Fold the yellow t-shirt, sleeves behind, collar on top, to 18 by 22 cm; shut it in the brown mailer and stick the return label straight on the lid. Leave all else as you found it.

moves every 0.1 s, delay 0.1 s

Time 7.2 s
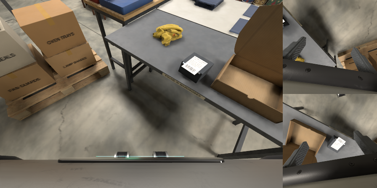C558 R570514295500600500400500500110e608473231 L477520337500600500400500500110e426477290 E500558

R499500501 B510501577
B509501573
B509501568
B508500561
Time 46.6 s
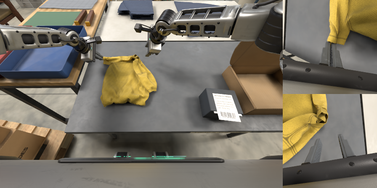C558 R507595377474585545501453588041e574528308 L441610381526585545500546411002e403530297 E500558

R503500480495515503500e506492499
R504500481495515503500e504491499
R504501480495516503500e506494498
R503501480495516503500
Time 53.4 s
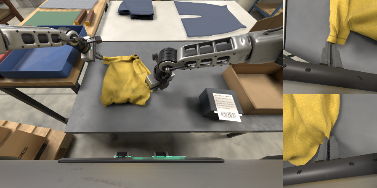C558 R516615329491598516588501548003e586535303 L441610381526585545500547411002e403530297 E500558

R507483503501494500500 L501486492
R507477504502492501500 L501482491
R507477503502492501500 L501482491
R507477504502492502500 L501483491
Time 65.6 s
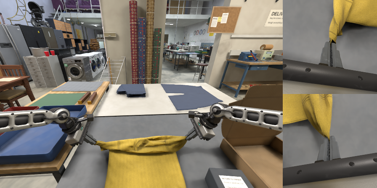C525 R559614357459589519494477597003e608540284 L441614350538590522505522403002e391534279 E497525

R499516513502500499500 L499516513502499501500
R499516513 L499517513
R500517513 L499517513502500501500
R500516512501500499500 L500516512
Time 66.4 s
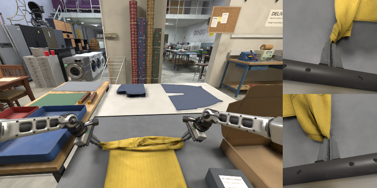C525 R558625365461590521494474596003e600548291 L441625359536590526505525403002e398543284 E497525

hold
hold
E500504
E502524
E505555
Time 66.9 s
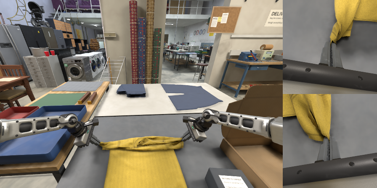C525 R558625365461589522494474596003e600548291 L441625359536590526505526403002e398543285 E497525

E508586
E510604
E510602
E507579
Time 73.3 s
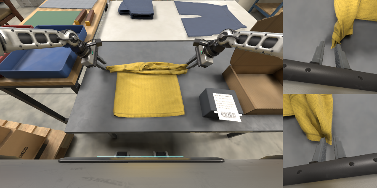C558 R565613368462589524499474597025e603536291 L448613368537590524500526403025e401531296 E500558

hold
R502496500 L498496499
R505487499 L495488498
R507480497 L492481497
R507478496 L491478497e490484493
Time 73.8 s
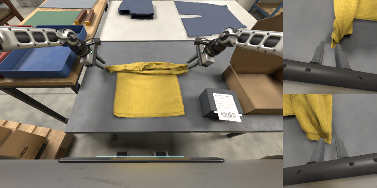C558 R566611368462589524499474597025e604535291 L447611367537590524500525403025e400530295 E500558

R506484497 L493483497
R503492499 L497491499
hold
hold
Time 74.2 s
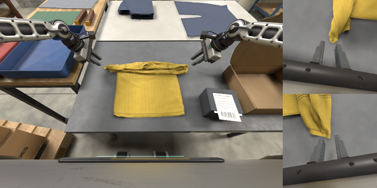C558 R569604367462589524499474597025e607531288 L444604366537590524500526403025e397525293 E500558

L500500500
R494497499500500501504 L506497498500500500504
R480491496498500501500 L520491496499500499500
R470485493497500501503e496486504 L531485494497500498503
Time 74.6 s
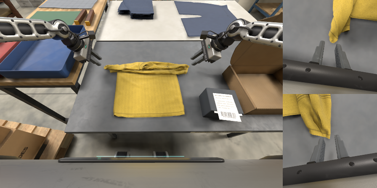C558 R568604367462589524499474597029e607531288 L445604366537590524500525403029e397525293 E500558

R466484492497500502500 L535484493497501498500
R466484493497500502504 L535484493497501498504
R466484493497499502500 L535485492497500498500
R466484493497499502504 L534484493497500498504
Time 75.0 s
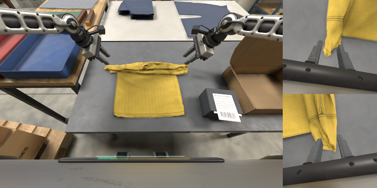C558 R554598364460589520500478598036e605527291 L459598363540589520500522402036e401521296 E500558

R466484492497500502500 L534484493497501499500
R473487493 L528486495498501499500
R486493497 L514493497499500499500
R497499499499500500500
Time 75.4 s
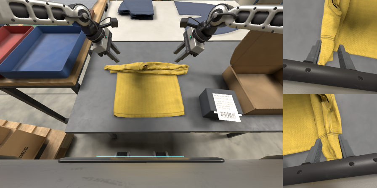C558 R540591361458589517500482598040e602523294 L473591361542589516500518402040e407517299 E500558

R500500500
hold
R499505502499500498496 L501505500498500502496
R496514504496500494500 L504514500495500507500
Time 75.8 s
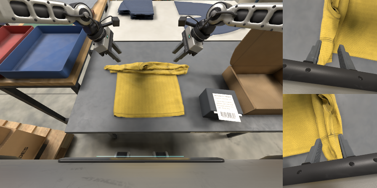C558 R539591361458589516500483598040e601523294 L473591360542589516500517402040e407517299 E500558

R494523506493501490492 L506522500493499510493
R494526507492501488500 L507525500493499512500
R494525506492501488496 L506525500493499512496e535506514
R494524506493501488500e463507517 L506524500492499512500
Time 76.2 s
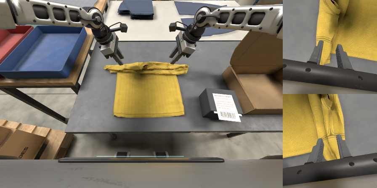C558 R537599363469595508499491600032e591525301 L476599360530595508500509400032e417519304 E500558

R495522505494501490500 L505521500493499509500
R496516503 L504516500497499505500
R498513500 L502513500
R499511500 L502511500
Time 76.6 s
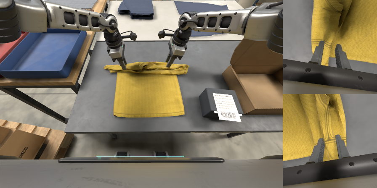C558 R535608365482598500499500600028e579528306 L478608360518598499500499400028e429523308 E500558

R498511500 L502512500
R498512500 L501512500
R499509500 L501509501
R500504500 L500505500
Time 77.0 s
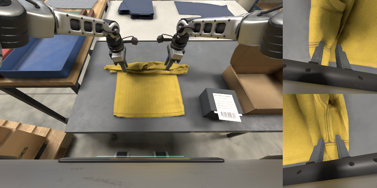C558 R534613365482598500499500600028e577531306 L478613360517598500501500400028e431526308 E500558

R500501500 L500501500
hold
hold
R500501500500500500494 L500500500500500500494
L500500501
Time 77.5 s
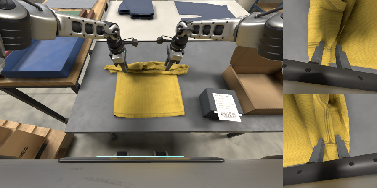C558 R534614365482598500499500600028e577532306 L478614360517598500501500400028e431527309 E500558

R500502500500500500493 L500500501500500500490
hold
hold
hold
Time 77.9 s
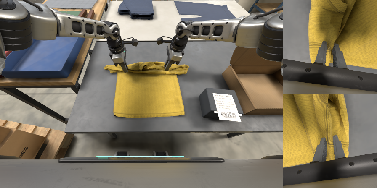C558 R534615365482598500499500600017e577532306 L478614361517598500501500400016e431527309 E500558

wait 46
R500500500500500500492 L500500500500500500494
R500500500500500500492
R500500500500500500494
R500500500500500500503
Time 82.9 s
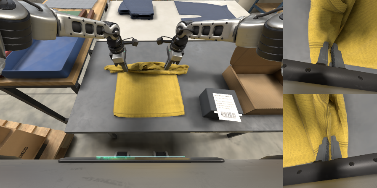C558 R534614365482598500499500600007e577532307 L478614361517598500501500400009e431527309 E500558

hold
hold
R500500500500500500496 L500500500500500500497
hold
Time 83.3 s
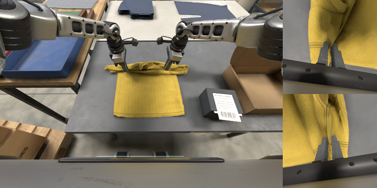C558 R534614365482598500499500600010e577532306 L478614361517598500501500400009e431527309 E500558

R500500500500500500504
L500500500500500500504
R500500501500500500495 L500500500500500500495
hold
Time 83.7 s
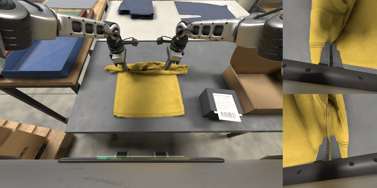C558 R534614365482598500499500600006e577532306 L478614361517598500501500400005e431527309 E500558

hold
hold
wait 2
R501491499 L500492501500500499500
R502482499500500501500 L499483502500500498500
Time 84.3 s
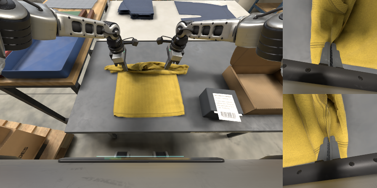C558 R534614365482598500499500600003e576532307 L478614361517598500501500400003e431527309 E500558

R502478500500500503500 L498478502500500498500
R502479500 L499480502500500498500
R502479500500500502500 L500479503500500497500
R502478500500500503500 L499479502
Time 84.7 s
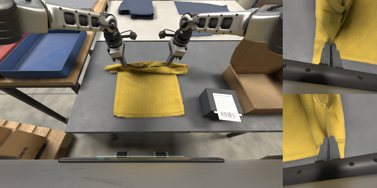C558 R535606365480598500499499600003e580528306 L478606362520598500501500400003e428523308 E500558

R501478499 L498479502500500498500
R502478500499500502500 L499480502500500497500
R502479499499500502500 L499479502500500497500
R502480500500500503500 L499481502500500498500
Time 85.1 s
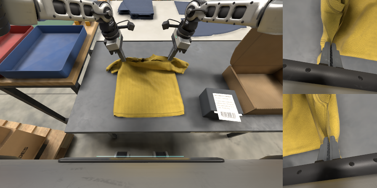C558 R536597365476597500500500600003e583524304 L477597362524597500501500400002e425519307 E500558

R501488500 L500488501
R500496500
L499500500
hold
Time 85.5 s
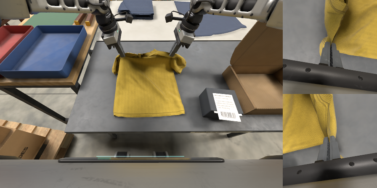C558 R536591365474596500500500600003e585522303 L477591363526597500501500400002e424517306 E500558

hold
hold
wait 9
R500502506503500500500 L500508503501500500500
R501505512505500501500 L500515506503500500500
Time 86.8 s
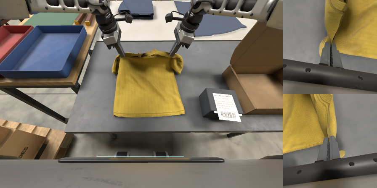C558 R536591364474596500500500600003e585522303 L477591363526597500501500400002e424516306 E500558

R501506514506499501500 L500519507504500500500
R500506514506500501500 L500518507504500500500
R500506514507500502500 L500518507504500500500e504507501
R500506514507500502500e499504501 L500518507504500500500
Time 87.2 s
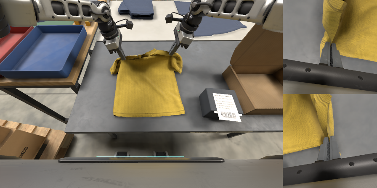C558 R537594370472596508499492600003e585524304 L477599365526597505501505400002e425521307 E500558

R501505514506500501500e497502501 L500518507504500500500
R500505514506499501500 L499518507504500500500
R501506514507499501500 L499518507504500500500
R501505514507500502500 L500516507504500500510
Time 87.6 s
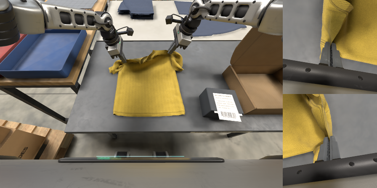C558 R537596376470594516499483598003e584525304 L477606368526596510500510401002e427524308 E500558

R500504511505500502500 L500510504502500500507
R500503508504500501500 L500504501501500500505
R500503506504500501500
R501503505504500501500 L500500500500500500508
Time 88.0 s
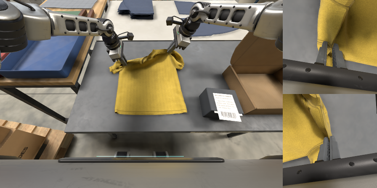C558 R537598381468592523499475597003e583528304 L477611370526596513500514401017e428527308 E500558

R501502506504500501500
R500502506504500500500 L500498500
R500504506503500500500 L499490501
R500507507503500501500 L497482503
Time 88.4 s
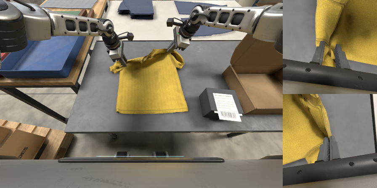C558 R537599383467590528499470595003e583529304 L477610370526596513500514401025e428527308 E500558

R501507508503500501500 L496477503
R501506507503500501500 L497477502500500500503
R500506507503500500500 L497477503
R500507507503500500500 L496478503
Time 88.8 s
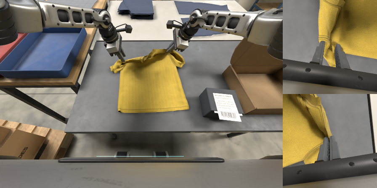C558 R537601386466589532499466594003e582532305 L476602371526596514500514401027e426522307 E500558

R501507508503500501500 L496478503
R501506507 L497479502
R500504504502500500500 L499486502
hold
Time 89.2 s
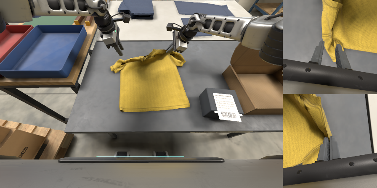C558 R538604389465587535500463593003e580535305 L474592373526596514500514401028e424518307 E500558

R501500500500500500500
hold
hold
hold
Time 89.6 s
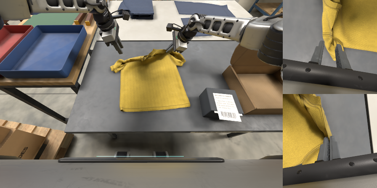C558 R538605389465587535500462593003e580535305 L474591373526596513500514401028e424517306 E500558

hold
hold
L506507501500500501500
L513514502500500503500
L516518502500499504500
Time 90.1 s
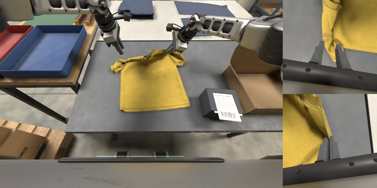C558 R538605389465587535500462593003e580535305 L476593373525596513500514401028e425518307 E500558

L516518502500499504503
L516517503500499504500
L515517502500500504500
L510515502
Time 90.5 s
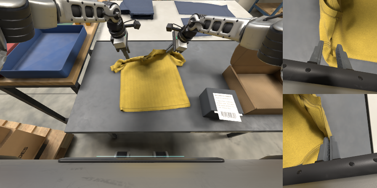C558 R538605389465587535500462593003e580535305 L483600374519597513501513401031e435523309 E500558

L505513501
L502511502
L503511501
L503511501
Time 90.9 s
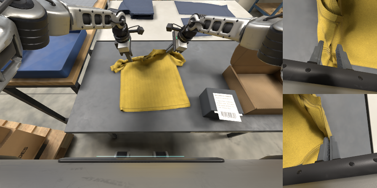C558 R538605389465587535500462593003e580535305 L485606375518598513500513401031e440527310 E500558

L502511501
L501507501
hold
hold
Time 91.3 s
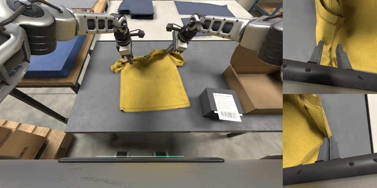C558 R538605389465587535500462593003e580535305 L486610375518598513500514401031e442530310 E500558

L500500500500500500492
hold
L500500500500500500490
L500500500500500500492
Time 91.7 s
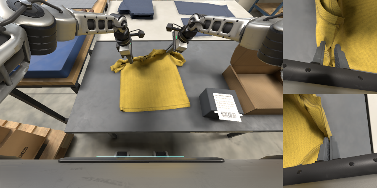C558 R538605389465587535500462593003e580535305 L486610375518598513500514401013e442531310 E500558

hold
hold
L500500500500500500493
hold
hold
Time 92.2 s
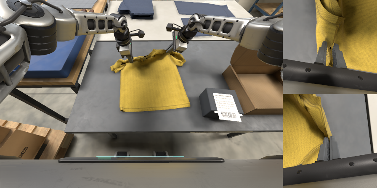C558 R538605389465587535500462593003e580535305 L486610375518598513500514401007e442531310 E500558

L500500500500500500503
L500500500500500500495
hold
hold
